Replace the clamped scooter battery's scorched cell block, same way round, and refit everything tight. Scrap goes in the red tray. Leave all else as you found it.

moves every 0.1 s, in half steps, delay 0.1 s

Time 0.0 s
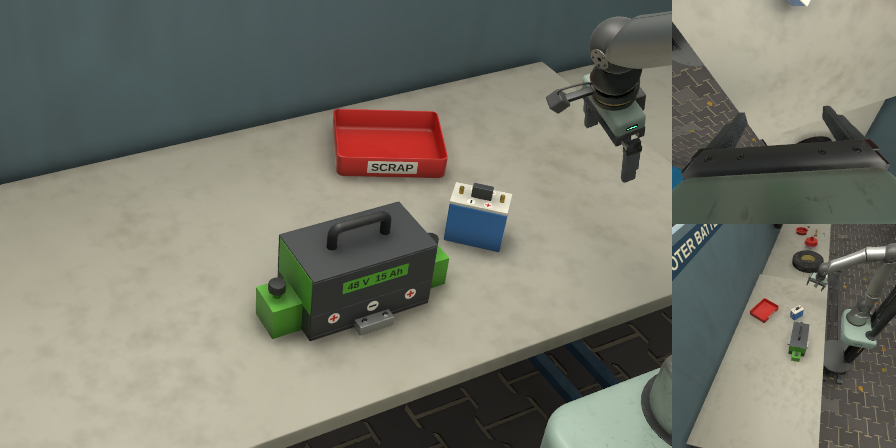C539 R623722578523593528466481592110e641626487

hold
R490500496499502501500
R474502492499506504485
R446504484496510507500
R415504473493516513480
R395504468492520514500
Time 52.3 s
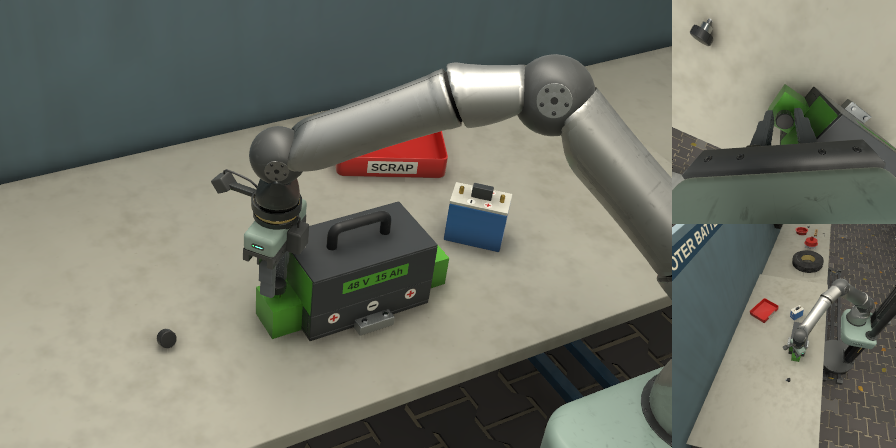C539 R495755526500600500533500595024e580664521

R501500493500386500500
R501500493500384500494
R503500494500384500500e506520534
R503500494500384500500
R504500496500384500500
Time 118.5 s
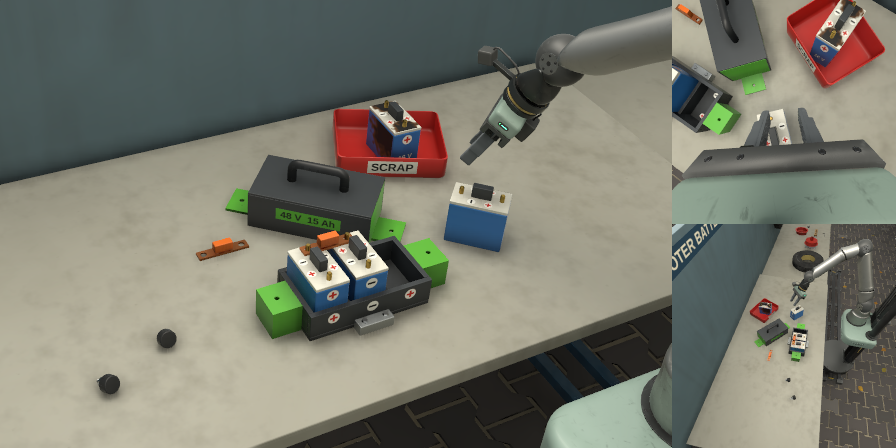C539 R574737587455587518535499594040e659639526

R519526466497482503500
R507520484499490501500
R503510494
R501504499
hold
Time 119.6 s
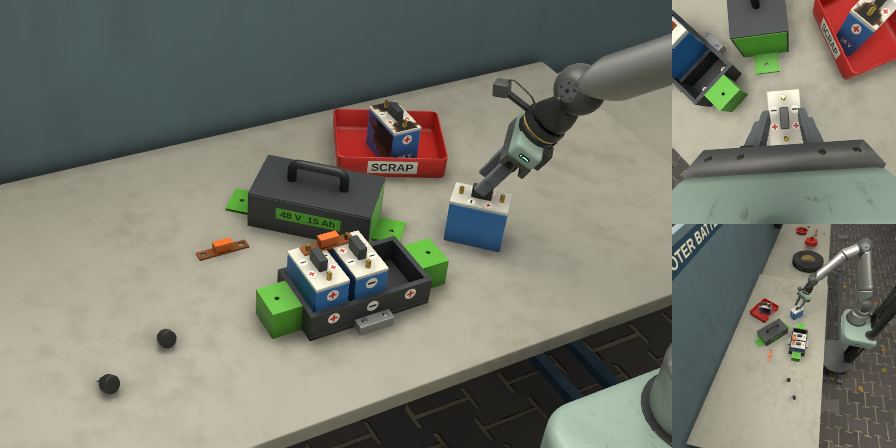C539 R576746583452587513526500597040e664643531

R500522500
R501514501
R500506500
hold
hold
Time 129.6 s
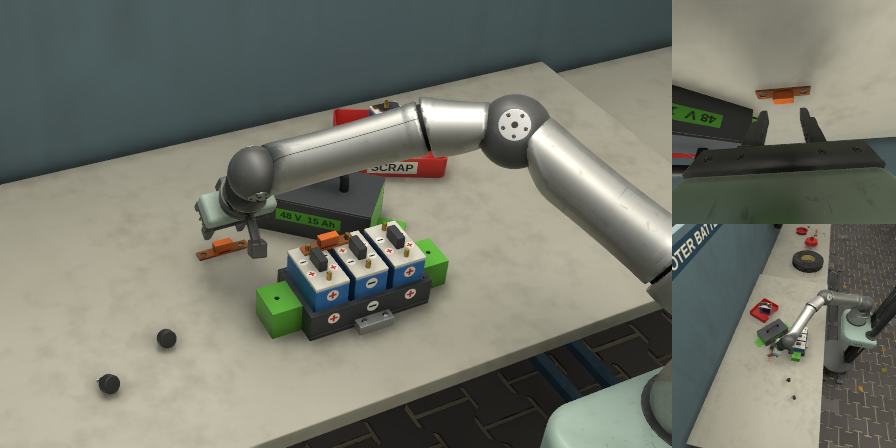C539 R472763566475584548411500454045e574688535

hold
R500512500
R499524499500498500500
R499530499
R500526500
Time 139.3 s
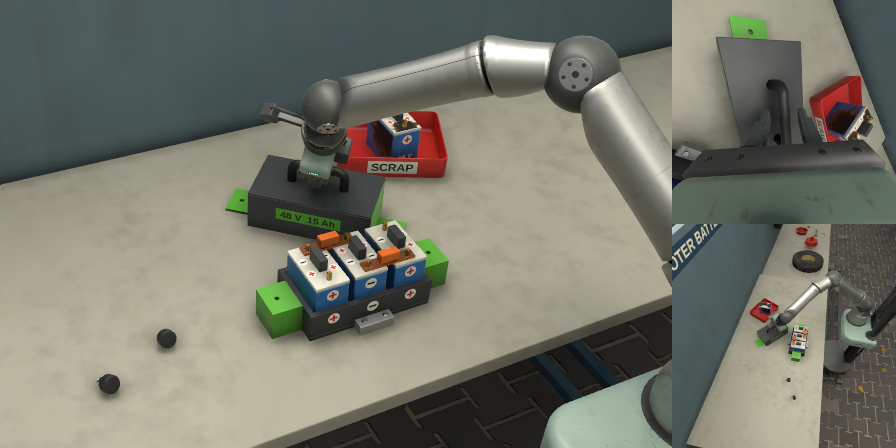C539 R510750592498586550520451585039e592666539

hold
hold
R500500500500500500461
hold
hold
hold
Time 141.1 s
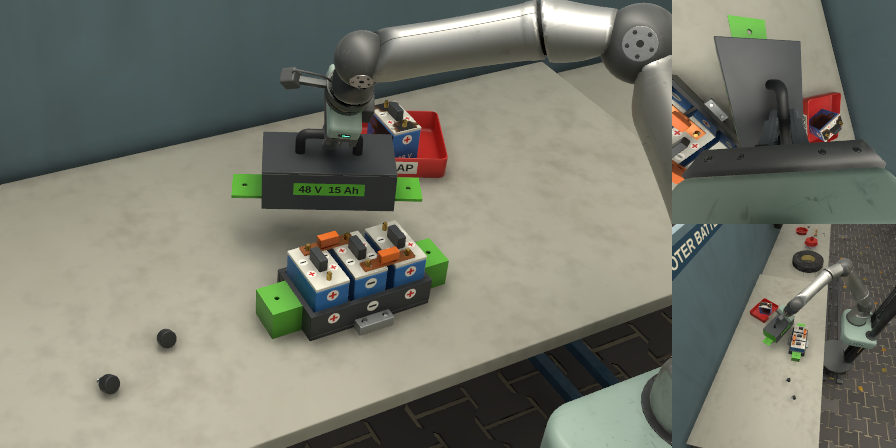C539 R514723576482588545491453588015e611646529

R529468403500470500500e559452454
R532472395501468501500
R532482400501468501500
R527492409501472501500
R519508437501480501500
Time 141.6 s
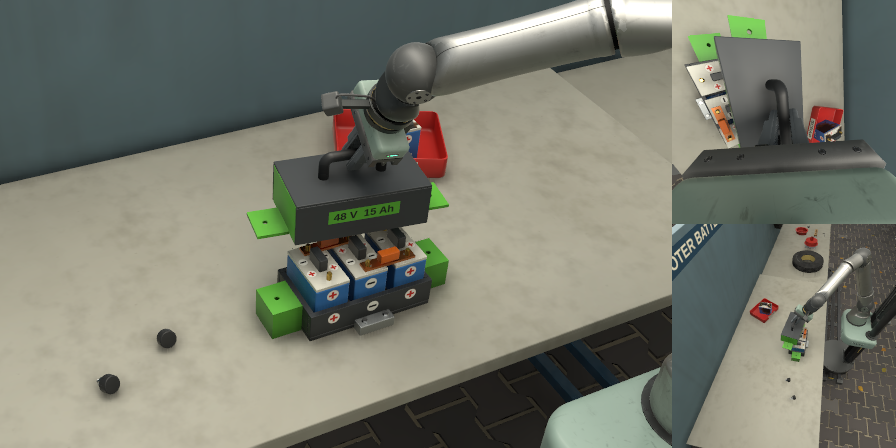C539 R522716549469587539466452581015e626634513

R512518464503486500500
R505516486
R501508496500498500500
hold
hold
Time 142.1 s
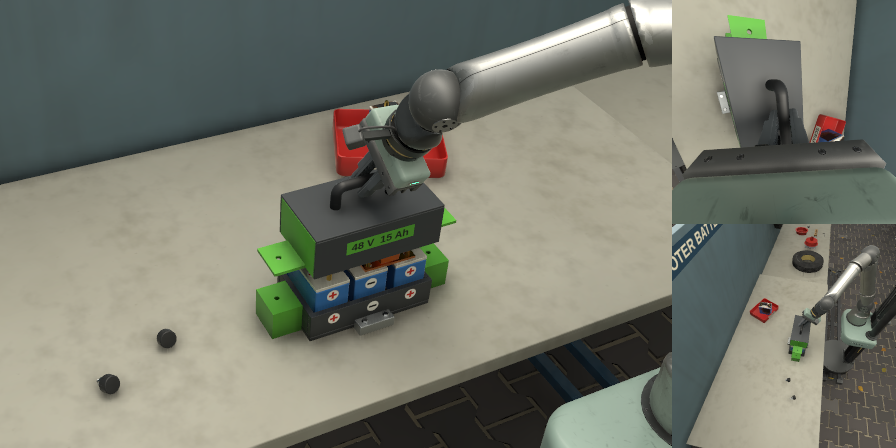C539 R524719542465586537459451577015e627633511

hold
R500512500
R500526500
R500540500
R499548499
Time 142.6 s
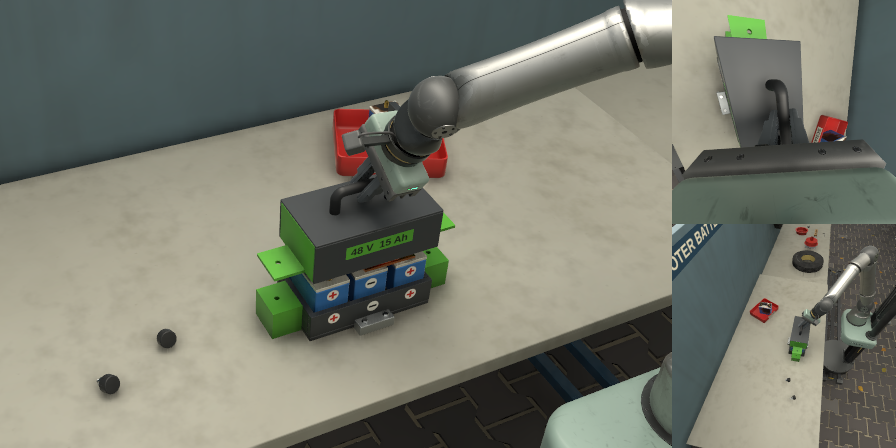C539 R524723542465586537459451577015e625634512

R500550500
R501544499
R501536499
R500526500e489510517
R500516500e495508514
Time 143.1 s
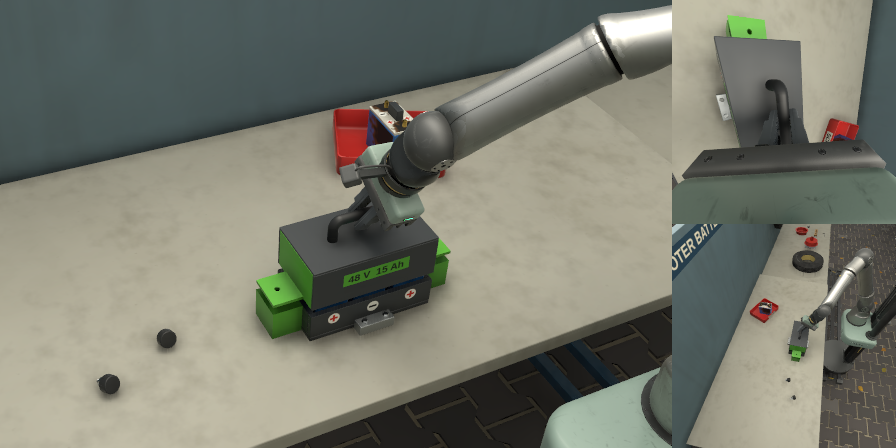C539 R524736542465586537459451577015e620636517

R501510501e497504506
Re497500500
R501500499
hold
hold
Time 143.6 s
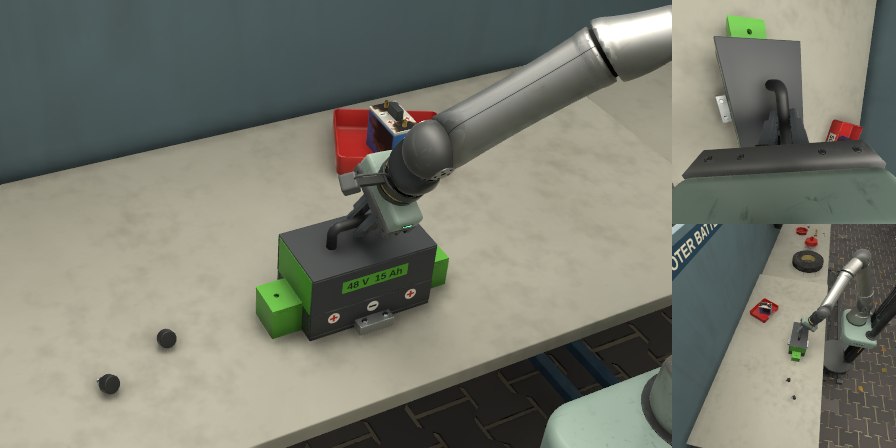C539 R524738542465586537460451577015e620637517

R500500500500500500525
hold
hold
hold
hold
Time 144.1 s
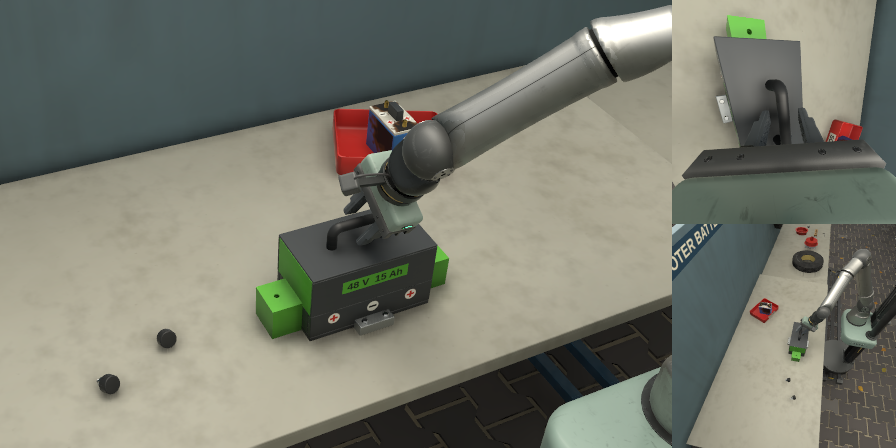C539 R524738542465586537460451577040e620637517

hold
R504488493
R507474487
R504464479503494497500
R494466472506488494500
R467480460508476491500
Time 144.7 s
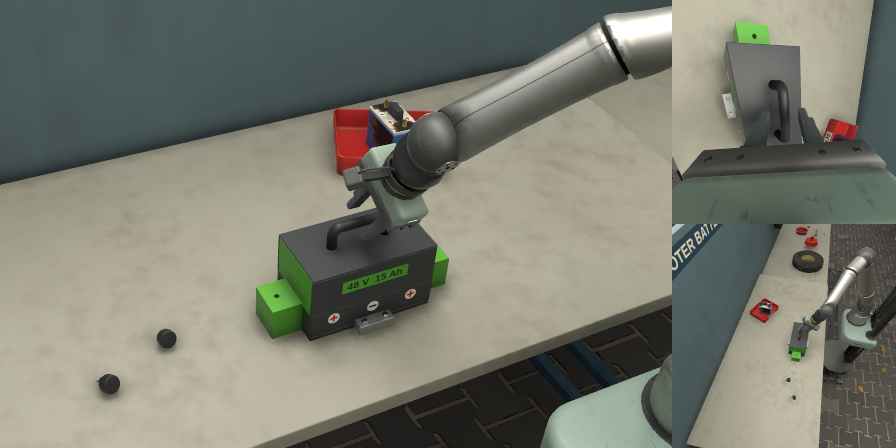C539 R524731538465586537455450574040e623634513

R438498449515464487500
R414514445521454484500
R404522441522450483500
R404526444522450483500e409556529
R403528442524448481500
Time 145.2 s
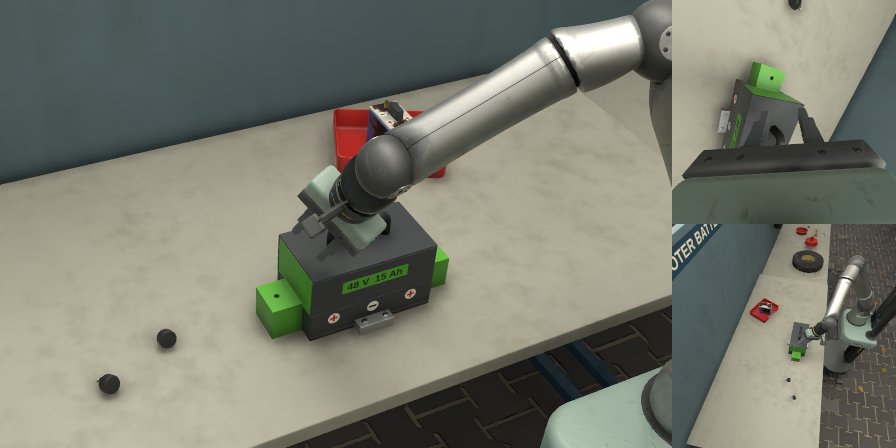C539 R502734522463585537423449538040e603645520

R403530445524448481500
R403532445524450484500
R403532445524450484500
R401530447525450483500
R401530447525450483500e417576468
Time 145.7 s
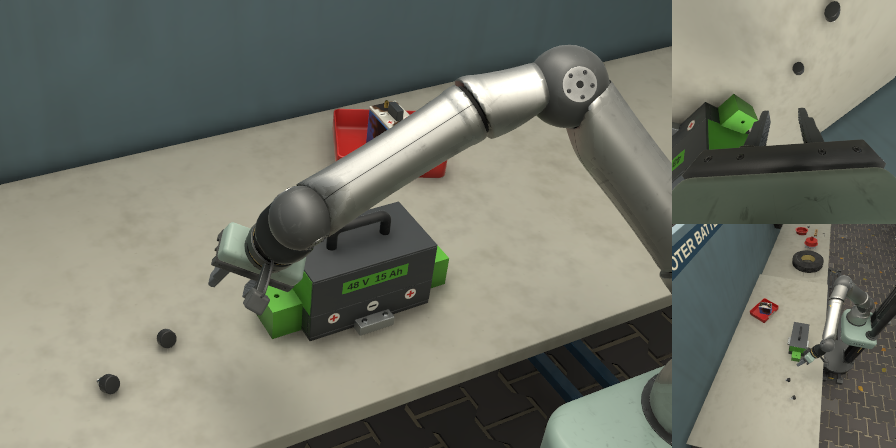C539 R475743507460584537408463485040e578663516

R403532445525450483500e421582460
R403534448527450484500e425582448
R404536447527450484500e431586436
R410540449525452483500e438592429
R419542458524456484500e448594427
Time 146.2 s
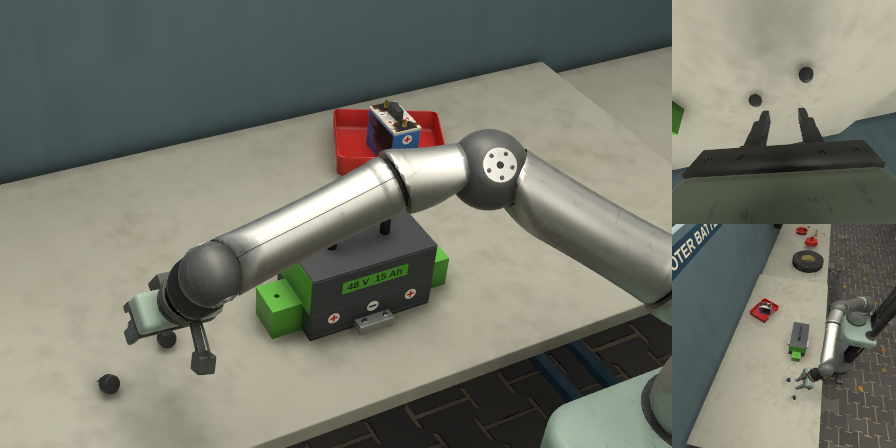C539 R449753492457582538423489438040e557688501

R444538471518466490500
R470532485511478494500
R486516497507490498500
R494508500
hold
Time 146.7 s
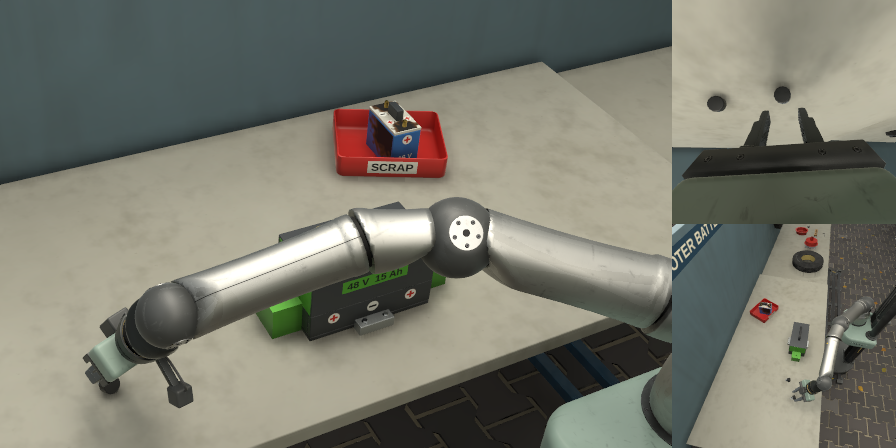C539 R440761488456581539435501424040e552699492

R500500503499500501500
R500500500
R500500500
hold
R500502500504500504500
R500504500507498510500
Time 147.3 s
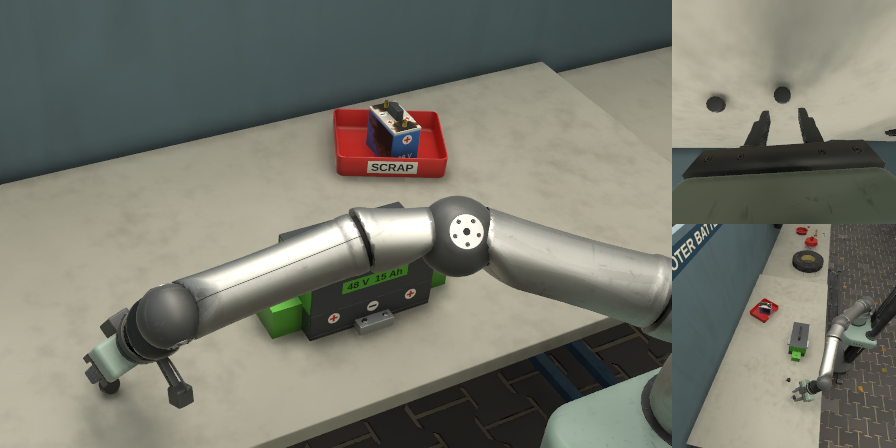C539 R440761488455580539435500424040e552698492

R501506501515496520500
R501510504522496526500
R500512500526496533500
R497510500529494536500
R497508500525494532500e498500484
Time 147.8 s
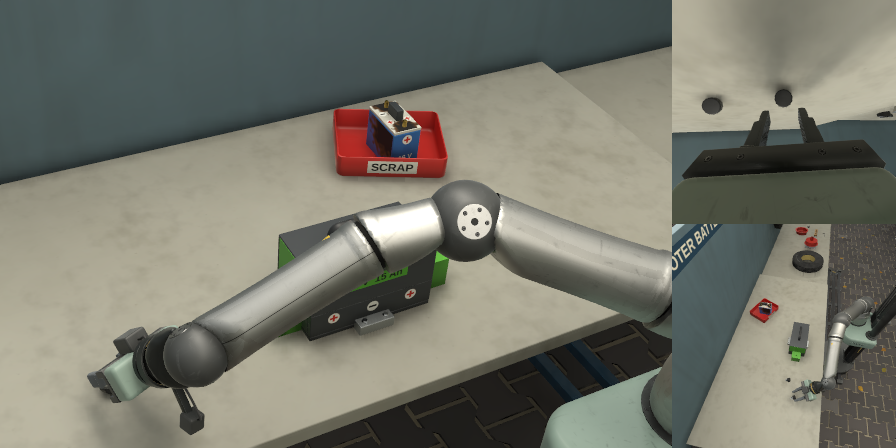C539 R440763488436559550438500422040e554692491

R497510500517496522500
R499518501510498513500
R501524499
R500522500
R499514501
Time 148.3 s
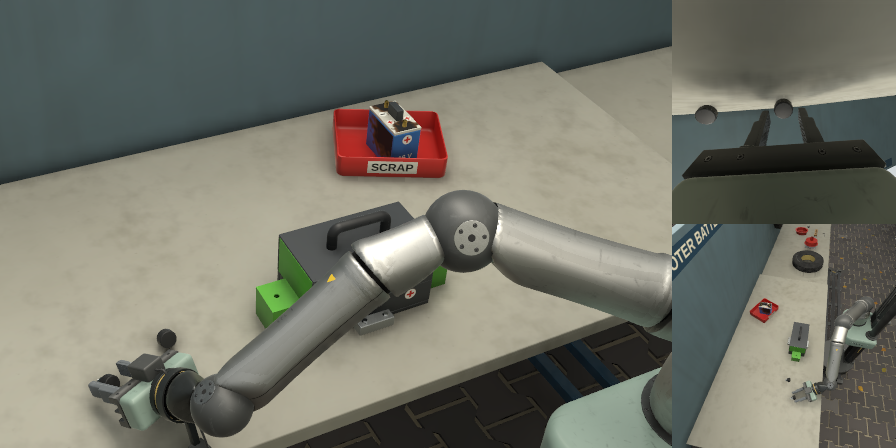C539 R440768488427543554440500420040e553695489

R500508500
hold
hold
R500500500500500500460
hold
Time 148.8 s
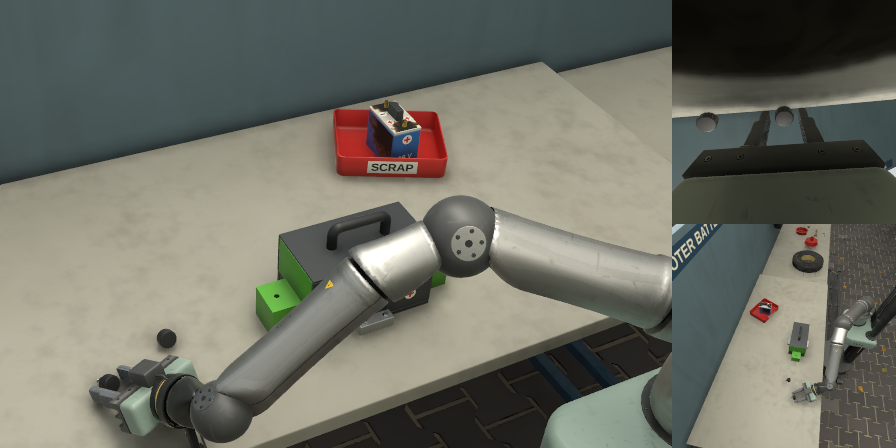C539 R440769488428543554440500420031e552696489

hold
hold
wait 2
R500486500497500500500
R503472503494502500500
R516466510482510499500
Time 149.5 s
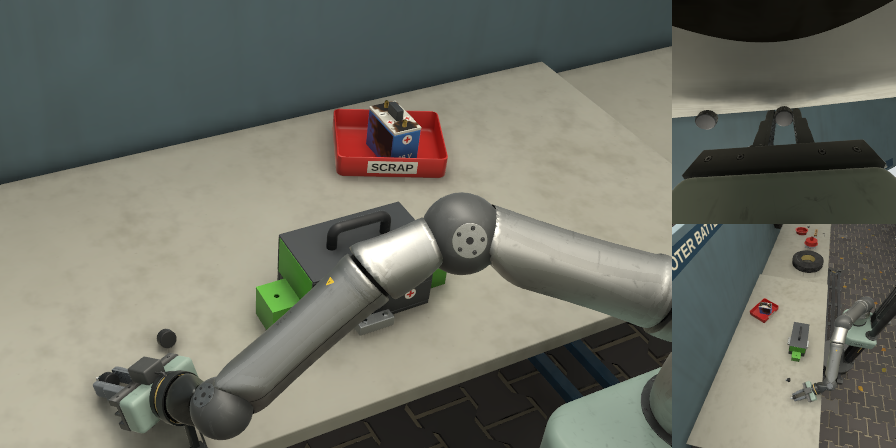C539 R440766489428544553440498420024e553694489

R529466519466516498500
R544466532453522497500
R556470540446528495500e538444573
R560474541448532494500e542452574
R562476543449534492500e542460569
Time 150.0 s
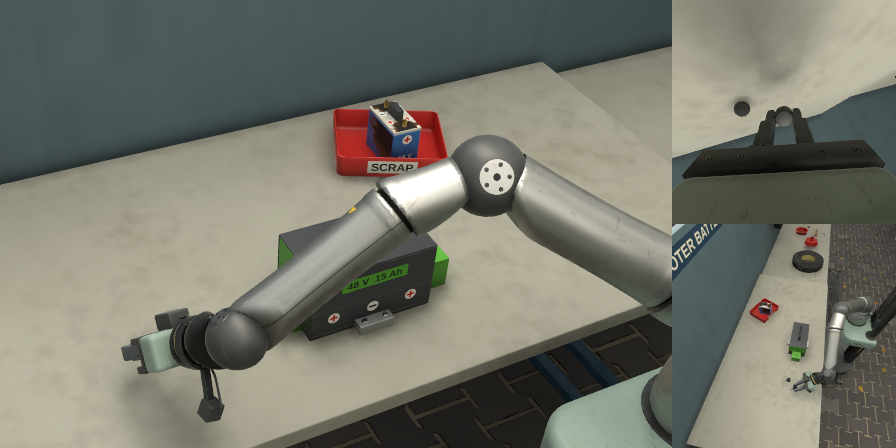C539 R453758497441567545423470443024e562679505

R564478543450536491500e542464566
R566480544452540490500e542472563
R566480544454542487500
R566482544456544485500
R567480545460546484500
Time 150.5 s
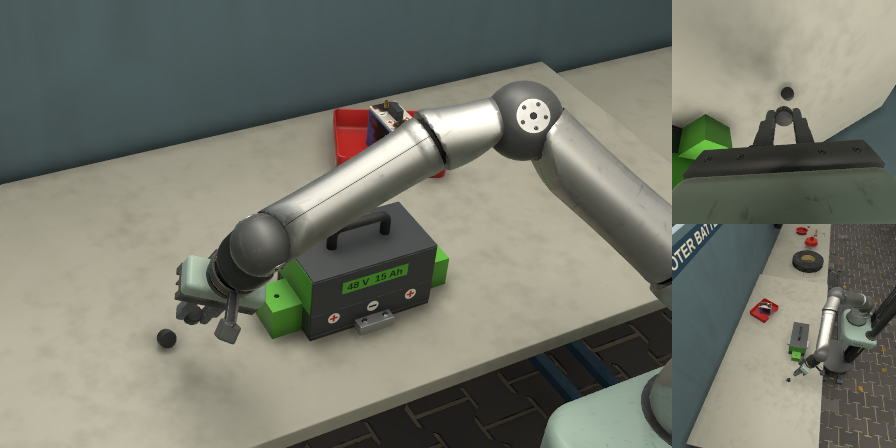C539 R471752509463588528407463492024e574671521

R569482544461546482500
R569484544464548479500e533498546
R567486545468548478500e529504542
R564490543471548478500
R560496538474544478500
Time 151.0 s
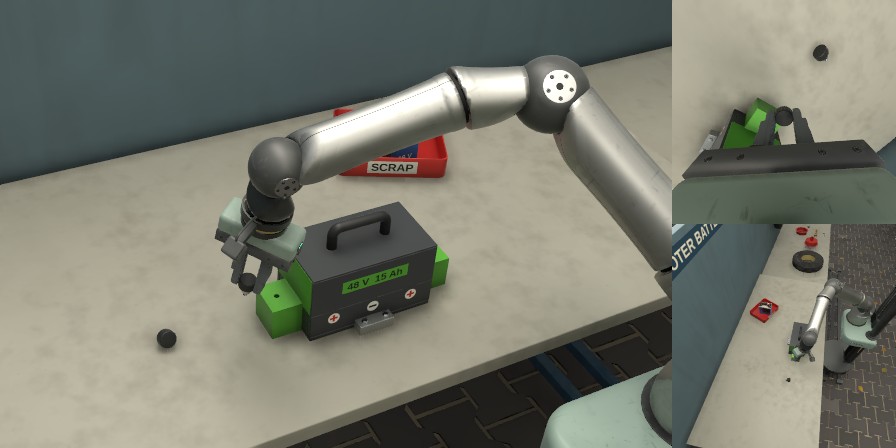C539 R489747521488599509411486543024e583670533

R546506530483534481500
R527516518488524486500
R513516507494514492500
R504514504
R500512500
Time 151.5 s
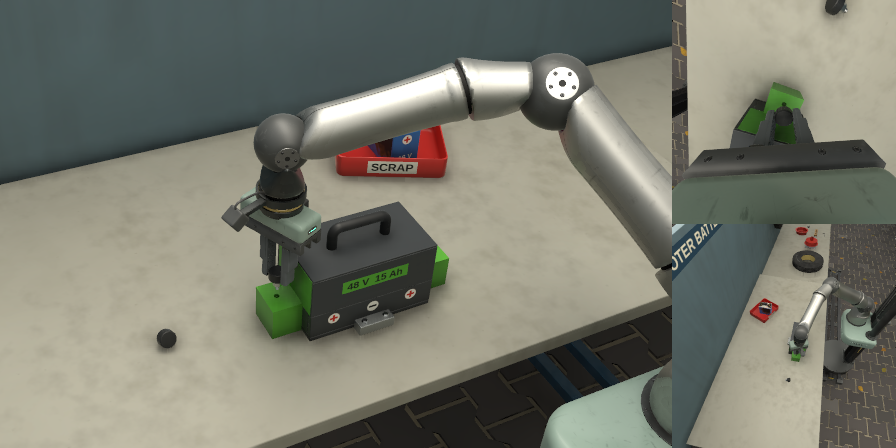C539 R496750526500600500420500561024e584672536

R500508500
hold
R500500500
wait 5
R500502500
R500506500
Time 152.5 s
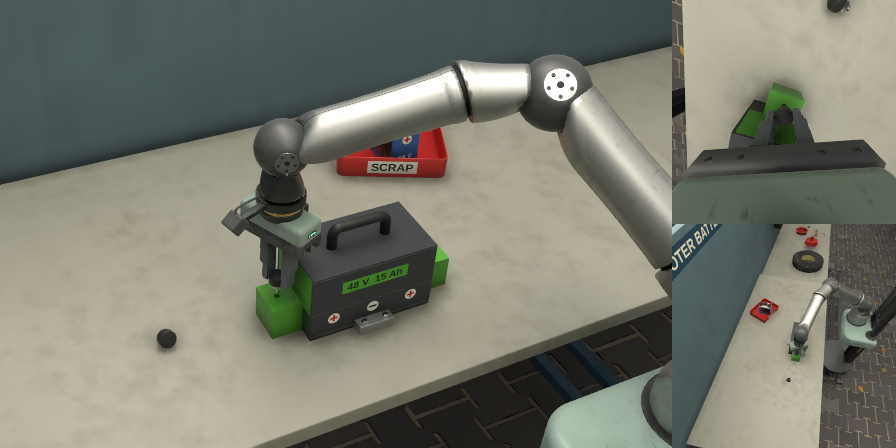C539 R496751525500600500420500560024e584672536

R500510500
R500510500
R500508500
R500506500
R500506500
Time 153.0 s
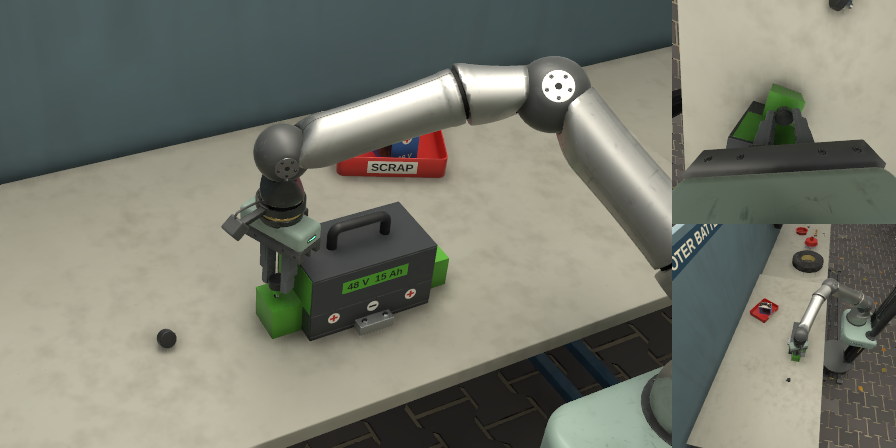C539 R496754526500600500420500560024e584673536

R500506500
R500506500
hold
hold
R500502500500542500500
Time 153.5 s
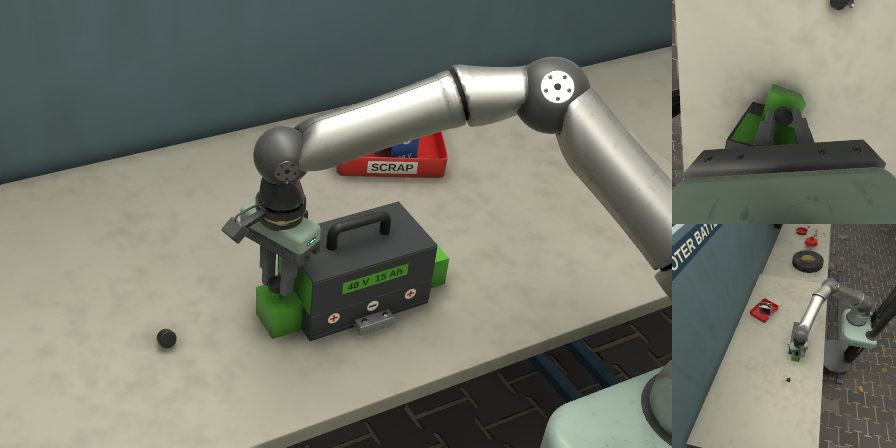C539 R496754525500600500420500560024e584673536

R501502499500582500500e498488487
R501502499499594499500
R501502499499594499500
R501502499500596500500
R501502499500590500500
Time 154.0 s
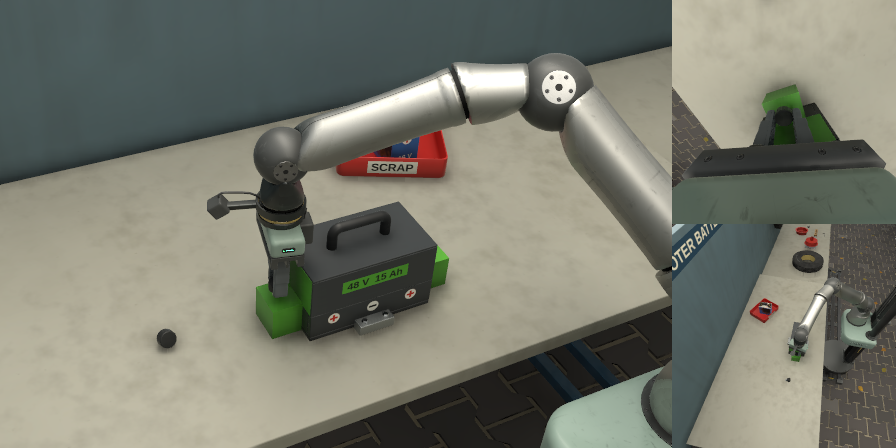C539 R497754525500600500493500600024e583669531

R501502499499554499500
R499502499500510500510
R493500499500460500507e497514514
R489498497499418499500
R493498499500402500500
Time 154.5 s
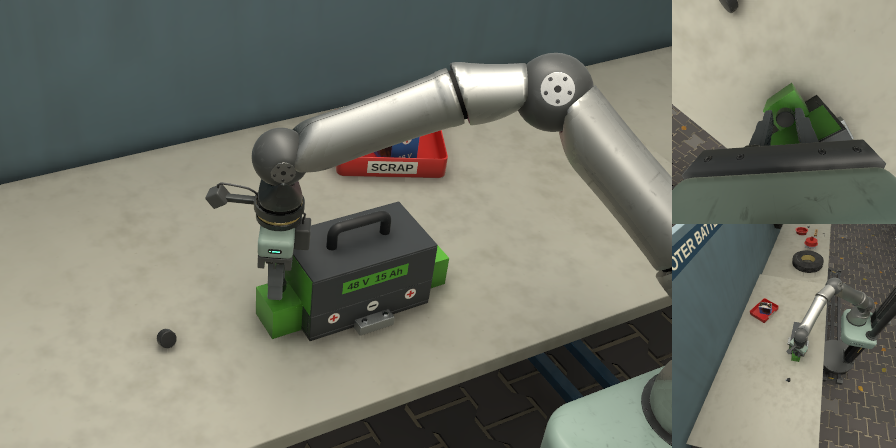C539 R495754525500600500486500599031e582670531

R499498496500398500500
R503498494500398500500e505520524
R503500497500398500500
R504500499500400500500
R504500496500406500500
